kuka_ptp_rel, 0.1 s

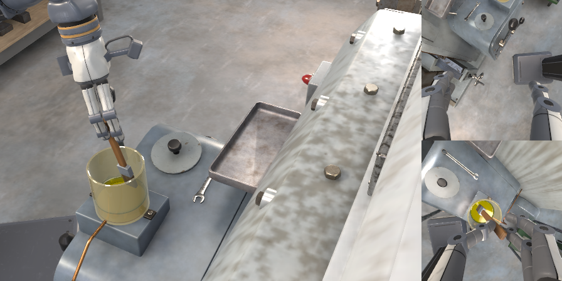R joints 27 110 29 -9 -96 60, 463 -421 1145, 15 -24 -96, 0 -97 25, 7, tips 0 -2 142, 12 31 147, -12 14 146. L joints -14 116 92 16 -106 12, 519 -11 1219, 9 -29 -95, -99 11 -13, 126, tips 0 75 145, 12 -74 147, -12 -74 147. Torso joints 715. Camera 530 -1096 1693, 10 74 -66, 99 -15 -1

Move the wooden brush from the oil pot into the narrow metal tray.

R: PTP_REL {A1 -0.06, A2 2.36, A3 8.6, A4 -0.08, A5 -2.34, A6 -0.30}
R: GRIP(0.0)
